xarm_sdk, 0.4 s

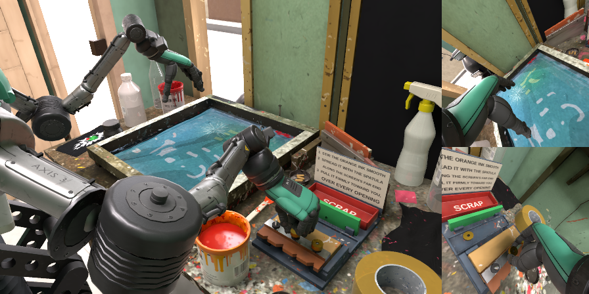R 523 -352 79, -1 1 -100, 55 -84 -2, 8, tips 16 30 124, 15 61 125, 7 44 67, -9 40 59, -21 39 54. L 555 125 235, 0 0 -100, -100 0 0, 96, tips 15 12 123, 21 -106 124, 4 -106 125, -13 -107 122, -28 -104 102. Base. Camera 118 -705 597, 48 72 -51, 81 -58 -7
right.set_servo_cartesian([523.0, -352.0, 78.7, -179.0, 0.1, 33.3])
right.set_gripper_position(69)
right.move_thumb(15.8, 29.7, 123.9)
right.move_index(15.5, 60.9, 125.1)
right.move_middle(6.5, 44.1, 67.0)
right.move_ring(-9.4, 40.1, 59.4)
right.move_little(-20.9, 39.1, 53.7)
left.set_servo_cartesian([555.3, 124.8, 234.5, 179.9, 0.0, -90.0])
left.set_gripper_position(850)
left.move_thumb(15.0, 12.0, 123.1)
left.move_index(21.1, -105.7, 124.2)
left.move_middle(4.0, -106.2, 125.3)
left.move_ring(-12.6, -106.9, 121.5)
left.move_little(-28.1, -104.4, 102.2)
base.move(0.0, 0.0, 0.0)

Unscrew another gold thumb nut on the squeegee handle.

right.set_servo_cartesian([521.5, -352.2, 78.5, -179.5, -0.6, 82.8])
right.set_gripper_position(0)
right.move_thumb(16.9, 45.0, 119.5)
right.move_index(18.4, 46.0, 120.1)
right.move_middle(6.5, 44.1, 63.5)
right.move_ring(-10.0, 40.6, 57.3)
right.move_little(-20.9, 40.2, 51.9)
left.set_servo_cartesian([555.5, 124.9, 234.2, 179.9, 0.0, -90.0])
base.move(0.0, -0.1, 0.0)
